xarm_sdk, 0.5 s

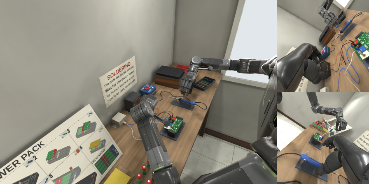R 421 -230 901, -6 43 -90, 0 90 43, 86, tips 15 -2 125, 21 95 126, 4 101 125, -12 100 122, -27 94 107. L 523 78 953, 38 -33 -86, -3 93 -37, 6, tips 17 -32 106, 18 -62 108, 6 -43 74, -10 -40 66, -22 -38 59. Base. Camera 200 607 1487, 49 -67 -56, -83 -55 -7
right.set_servo_cartesian([420.7, -230.4, 901.0, 154.4, -3.0, -178.3])
right.set_gripper_position(757)
right.move_thumb(15.2, -2.4, 125.1)
right.move_index(20.6, 95.3, 125.8)
right.move_middle(3.9, 100.8, 125.5)
right.move_ring(-12.2, 100.5, 121.8)
right.move_little(-27.3, 93.8, 107.5)
left.set_servo_cartesian([523.3, 78.4, 953.1, -156.6, 20.2, -169.5])
left.set_gripper_position(51)
left.move_thumb(17.4, -32.0, 106.3)
left.move_index(17.7, -62.4, 108.2)
left.move_middle(6.2, -43.2, 74.2)
left.move_ring(-9.7, -40.4, 66.2)
left.move_little(-21.5, -38.5, 59.2)
base.move(0.0, 0.0, 0.0)

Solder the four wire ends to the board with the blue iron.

right.set_servo_cartesian([421.1, -225.7, 867.9, 154.4, -3.0, -178.4])
right.set_gripper_position(397)
right.move_thumb(15.2, 18.5, 124.6)
right.move_index(20.6, 76.8, 125.6)
right.move_middle(3.9, 77.0, 125.5)
right.move_ring(-12.2, 78.3, 121.8)
right.move_little(-27.4, 78.8, 109.3)
left.set_servo_cartesian([523.4, 78.2, 952.7, -156.6, 20.1, -169.5])
left.set_gripper_position(48)
left.move_thumb(17.6, -32.1, 106.3)
left.move_index(17.8, -62.7, 108.1)
left.move_middle(6.1, -43.4, 74.5)
left.move_ring(-9.7, -40.5, 66.2)
left.move_little(-21.3, -38.5, 59.2)
